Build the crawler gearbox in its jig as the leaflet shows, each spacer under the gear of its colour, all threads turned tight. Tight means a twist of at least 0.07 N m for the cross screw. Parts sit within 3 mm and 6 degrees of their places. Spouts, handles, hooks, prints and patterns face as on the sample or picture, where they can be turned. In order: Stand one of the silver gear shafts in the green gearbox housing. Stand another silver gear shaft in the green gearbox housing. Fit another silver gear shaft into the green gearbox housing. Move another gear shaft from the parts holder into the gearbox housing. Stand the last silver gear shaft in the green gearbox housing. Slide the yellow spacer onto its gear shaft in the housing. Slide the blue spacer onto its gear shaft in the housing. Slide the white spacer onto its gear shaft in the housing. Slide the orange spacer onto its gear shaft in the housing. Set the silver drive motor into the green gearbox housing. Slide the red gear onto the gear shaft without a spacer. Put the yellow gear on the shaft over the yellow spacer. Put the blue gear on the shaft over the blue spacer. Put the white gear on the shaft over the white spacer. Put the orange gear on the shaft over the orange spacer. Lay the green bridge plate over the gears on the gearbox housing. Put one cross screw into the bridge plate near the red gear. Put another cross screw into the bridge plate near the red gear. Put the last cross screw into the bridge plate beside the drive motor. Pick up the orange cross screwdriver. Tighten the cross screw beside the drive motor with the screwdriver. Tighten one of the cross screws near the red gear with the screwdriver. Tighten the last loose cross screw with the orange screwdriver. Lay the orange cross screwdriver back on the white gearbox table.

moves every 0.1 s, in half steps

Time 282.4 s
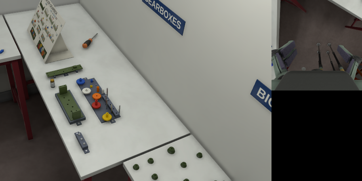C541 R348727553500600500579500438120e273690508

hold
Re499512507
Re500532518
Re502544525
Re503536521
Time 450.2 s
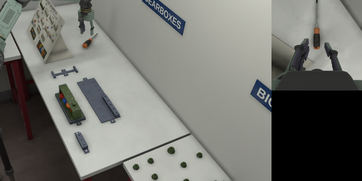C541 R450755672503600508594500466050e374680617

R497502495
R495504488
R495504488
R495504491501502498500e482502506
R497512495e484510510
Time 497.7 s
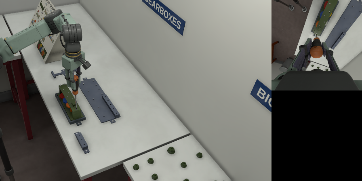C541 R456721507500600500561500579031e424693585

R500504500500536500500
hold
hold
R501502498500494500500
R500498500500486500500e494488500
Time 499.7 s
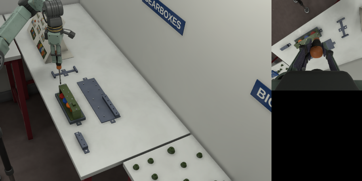C541 R430718547500600500500500600031e385689618

R497504503500498500500
hold
hold
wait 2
R502500501
hold
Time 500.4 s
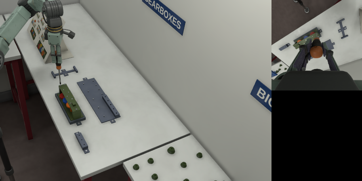C541 R430718547500600500500500600031e384689618

hold
hold
R500500500500454500500e474468497
R500500500500408500500
R500498500500390500500e459450489
R501500498500388500500e481478495
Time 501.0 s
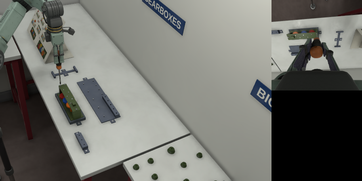C541 R430718547500600500450500586031e378681617

R501500498500386500500e493490496
R500500500500386500500e500500500
R500500500500388500500e500500500
R503500500500386500500e500500500
R503500500500388500500e503502500
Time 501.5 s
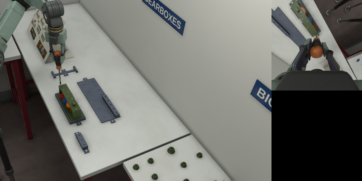C541 R431718547500600500400500501031e377680616

R500500500500386500500e502502501
R500500500500388500500e503504503
R502500501500388500500e498498499
R502500501500388500500e500500500
R499500502500388500500e497500500
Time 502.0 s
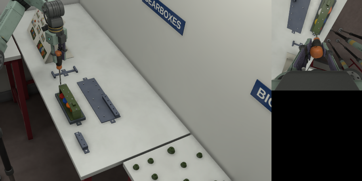C541 R431718547500600500449500414031e377680616

R500500500500388500500e500500500
R500502500500386500500e502504501
R500500500500386500500e502502501
R499500502500388500500e502504501
R499500502500388500500e497498500
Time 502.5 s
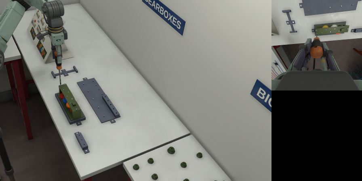C541 R431719548500600500549500413031e377681617

R499502502500390500500e497500500
R499500502500386500500e497498500
R500500500500390500500e502502501
R498506499500416500500e497498500
R498512499500446500500
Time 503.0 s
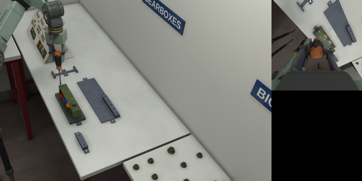C541 R430719548500600500599500488031e377680617

R500508500500474500500
hold
hold
R502502501500544500500
R502502501500588500500
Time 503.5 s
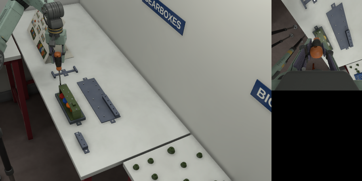C541 R430720548500600500599500488031e377681617

R502502501500606500500
R502502501500610500500e530540507
R500502500500608500500e509512502
R501502498500606500500e504504501
R501502498500606500500e506506500
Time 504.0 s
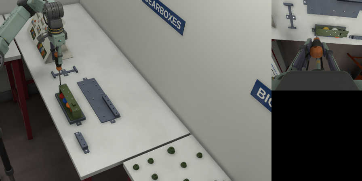C541 R431720548500600500546500411031e384690619

R501502498500608500500e501500498
R500502500500608500500e500500500
R500502500500608500500e503502500
R500502500500606500500e498498499
R500502500500606500500e497498500
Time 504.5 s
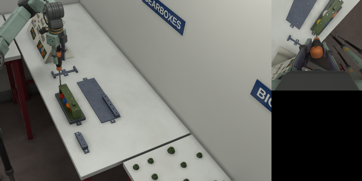C541 R431720547500600500452500412031e384690618

R498502499500608500500e496494499
R498502499501608498500e498496499
R498502499500608500500e503502500
R500502500500608500500e504506501
R500502500500606500500e500500500
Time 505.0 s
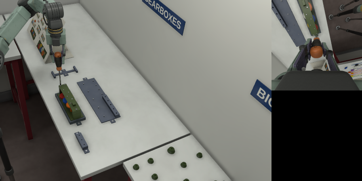C541 R430720547500600500400500492031e384690618

R500502500500604500500e497498500
R500502500500606500500e502504501
R499502502500608500500e504508501
R499502502500608500500e499502502
R499502502500604500500e492492501
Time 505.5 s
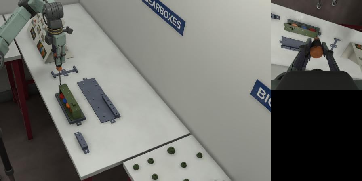C541 R430720547500600500437500578031e384690619

R500502500500606500500e492492501
R500502500500606500500e500502500
R502502501500608500500e504508501
R502502501500598500500e497498500
R500502500500562500500e492492501
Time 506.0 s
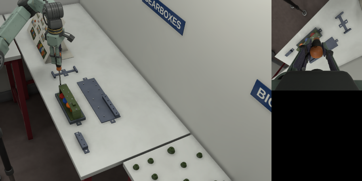C541 R430720547500600500528500596031e384689619

hold
R500502500500504500500
hold
hold
R500498500500492500500
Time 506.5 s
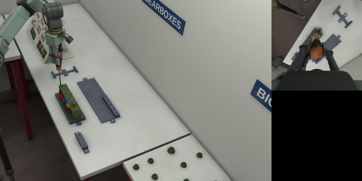C541 R430720547500600500538500592031e383689619

R502492501500478500500
R502492501500444500500e472462492
R500496500500414500500e458444488
R498498499500400500500e471464491
R498500499500396500500e496494499
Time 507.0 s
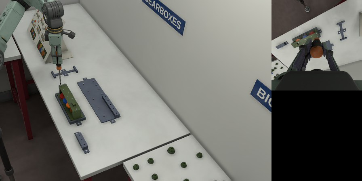C541 R430719548500600500483500599031e377680617

R501500498500396500500e504504501
R501500498500394500500e500498500
R501498498500394500500e496494499
R500498500500394500500e500500500
R500500500500396500500e506508502
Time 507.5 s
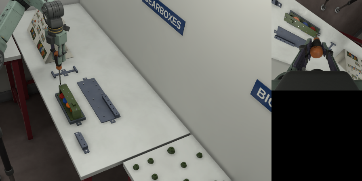C541 R430719547500600500409500542031e377680617

R501500498500398500500e506506502
R501500498500398500500e498496499
R500500500500394500500e494494498
R500500500500394500500e498498499
R502500501500398500500e503502500
